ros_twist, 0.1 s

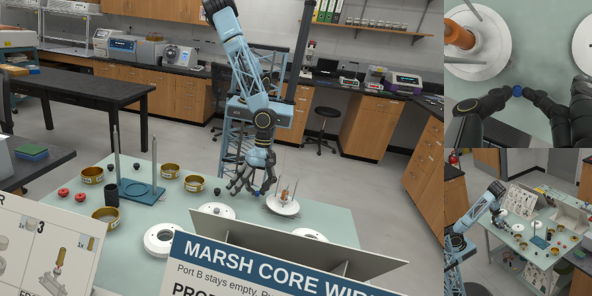R 628 135 40, 21 8 -97, 38 -92 1, 14, tips 0 -21 175, 30 104 173, 0 17 178, -30 108 170. Base. Camera 1526 151 619, -89 -17 -43, -24 96 11

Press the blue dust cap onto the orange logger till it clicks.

twist: {linear: {x: 0.000, y: 0.002, z: 0.187}, angular: {x: 0.00, y: 0.00, z: 0.00}}
gripper: {position: 0.000}
thumb: {thumb_x: 0.000, thumb_y: 0.000, thumb_z: 0.000}
index: {index_x: 0.000, index_y: 0.000, index_z: 0.000}
middle: {middle_x: 0.000, middle_y: 0.000, middle_z: 0.000}
ring: {ring_x: 0.000, ring_y: 0.000, ring_z: 0.000}
cmd_vel: {linear: {x: 0.000, y: 0.000}, angular: {z: 0.00}}
